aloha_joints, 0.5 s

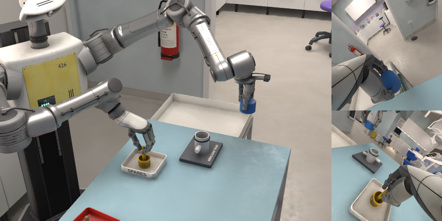R joints 89 31 -70 109 -126 74 -111, 528 116 84, 8 5 -99, 85 52 10, 10, tips 16 38 134, 25 66 135, 6 62 135, -11 63 131. L joints 114 63 -129 82 106 -96 147, 647 514 157, 0 0 -100, 54 -84 0, 50, tips 13 -18 134, 25 -85 135, 7 -83 135, -11 -77 131. Torso joints 627. Base. Camera 1501 -565 911, -67 54 -50, 64 77 -2
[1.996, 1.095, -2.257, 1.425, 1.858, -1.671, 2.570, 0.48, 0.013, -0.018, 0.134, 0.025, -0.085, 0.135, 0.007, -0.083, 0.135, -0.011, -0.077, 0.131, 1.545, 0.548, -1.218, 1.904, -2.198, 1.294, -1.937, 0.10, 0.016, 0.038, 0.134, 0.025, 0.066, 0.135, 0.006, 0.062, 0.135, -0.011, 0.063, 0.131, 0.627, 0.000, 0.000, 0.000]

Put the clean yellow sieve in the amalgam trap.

[1.996, 1.095, -2.257, 1.425, 1.858, -1.671, 2.570, 0.33, 0.016, -0.065, 0.117, 0.022, -0.054, 0.127, 0.007, -0.069, 0.132, -0.011, -0.077, 0.132, 1.544, 0.548, -1.218, 1.902, -2.199, 1.293, -1.938, 0.05, 0.016, 0.037, 0.134, 0.025, 0.057, 0.135, 0.006, 0.061, 0.135, -0.011, 0.056, 0.131, 0.627, 0.000, 0.000, 0.000]
